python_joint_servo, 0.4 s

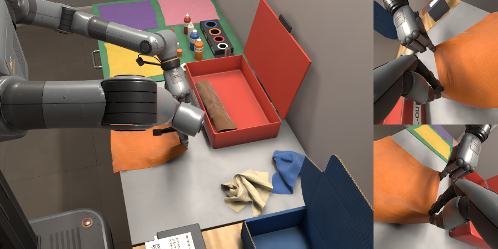R joints 97 49 -123 106 114 -8 -28, 528 -58 55, 5 -1 -100, 22 98 0, 0, tips 14 37 124, 24 50 125, 6 45 63, -14 43 56. L joints 32 44 -43 102 74 -61 -40, 542 87 55, 7 0 -100, -13 99 -1, 0, tips 13 -41 123, 24 -48 124, 6 -45 63, -14 -43 56. Torso joints 691. Base. Camera 300 -844 971, 20 67 -72, 96 -28 1
right.servo_j([1.684, 0.863, -2.140, 1.856, 1.990, -0.133, -0.494])
right.gripper.move(0.000)
right.move_thumb(0.014, 0.037, 0.124)
right.move_index(0.024, 0.050, 0.125)
right.move_middle(0.006, 0.045, 0.063)
right.move_ring(-0.014, 0.043, 0.056)
left.servo_j([0.555, 0.768, -0.746, 1.784, 1.287, -1.068, -0.701])
left.gripper.move(0.000)
left.move_thumb(0.013, -0.041, 0.123)
left.move_index(0.024, -0.048, 0.124)
left.move_middle(0.006, -0.045, 0.063)
left.move_ring(-0.014, -0.043, 0.056)
torso.move(0.691)
base.move(0.000, 0.000, 0.000)

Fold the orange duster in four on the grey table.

right.servo_j([1.676, 0.884, -2.103, 1.823, 1.957, -0.151, -0.522])
right.move_thumb(0.018, 0.049, 0.120)
right.move_index(0.023, 0.038, 0.119)
right.move_ring(-0.013, 0.042, 0.057)
left.servo_j([0.586, 0.755, -0.735, 1.758, 1.277, -1.050, -0.724])
left.move_thumb(0.018, -0.053, 0.120)
left.move_index(0.023, -0.038, 0.120)
left.move_ring(-0.013, -0.042, 0.057)
